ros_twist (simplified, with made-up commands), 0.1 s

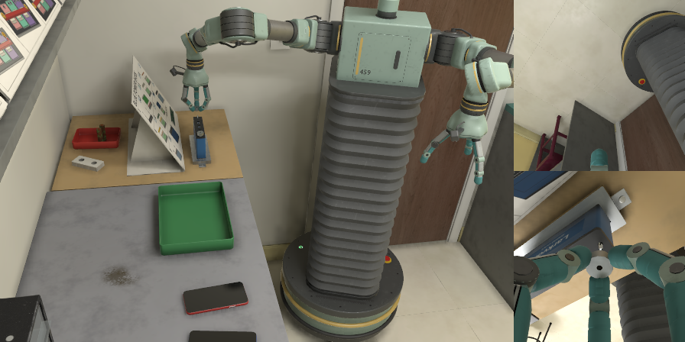R 148 -617 143, 0 0 -100, -71 70 0, 16, tips 0 -16 147, 14 8 146, -14 8 146. L 533 198 258, 0 0 -100, 0 -100 0, 142, tips 0 82 147, 71 -41 147, -71 -41 147. Base. Camera 1713 -145 929, -83 -13 -54, -18 98 3

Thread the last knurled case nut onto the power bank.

right_twist: {linear: {x: -0.004, y: 0.008, z: -0.038}, angular: {x: -0.05, y: -0.02, z: 0.00}}
right_gripper: {position: 0.001}
right_thumb: {thumb_x: 0.000, thumb_y: 0.000, thumb_z: 0.000}
right_index: {index_x: 0.000, index_y: 0.000, index_z: 0.000}
right_middle: {middle_x: 0.000, middle_y: 0.000, middle_z: 0.000}
left_twist: {linear: {x: 0.000, y: 0.000, z: 0.000}, angular: {x: 0.00, y: 0.00, z: 0.00}}
left_gripper: {position: 0.142}
left_thumb: {thumb_x: 0.000, thumb_y: 0.000, thumb_z: 0.000}
left_index: {index_x: 0.000, index_y: 0.000, index_z: 0.000}
left_middle: {middle_x: 0.000, middle_y: 0.000, middle_z: 0.000}
cmd_vel: {linear: {x: 0.000, y: 0.000}, angular: {z: 0.00}}
